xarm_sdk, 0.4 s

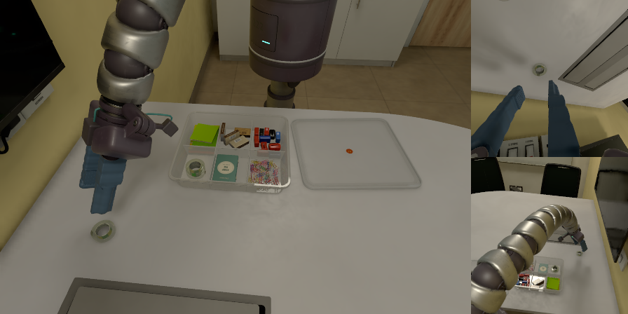R 824 289 108, 51 7 -85, 3 99 10, 61. Camera 807 678 550, -42 -53 -73, -77 63 -1
arm.set_servo_cartesian([824.1, 289.2, 107.5, 173.1, 30.6, 174.8])
arm.set_gripper_position(450)

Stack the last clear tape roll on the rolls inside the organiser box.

arm.set_servo_cartesian([853.6, 293.0, 90.2, 172.7, 32.4, 179.8])
